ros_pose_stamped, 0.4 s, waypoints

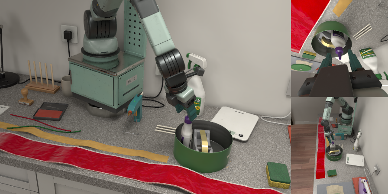R 111 440 186, -39 14 -91, -34 -94 0, 54. Camera 1022 834 774, -75 -46 -48, -54 84 4
pose: {position: {x: 0.1110, y: 0.4399, z: 0.1860}, orientation: {x: -0.962, y: 0.168, z: 0.211, w: 0.038}}
gripper: {position: 0.0538}

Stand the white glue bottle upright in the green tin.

pose: {position: {x: 0.1372, y: 0.4304, z: 0.2456}, orientation: {x: -0.962, y: 0.168, z: 0.212, w: 0.037}}
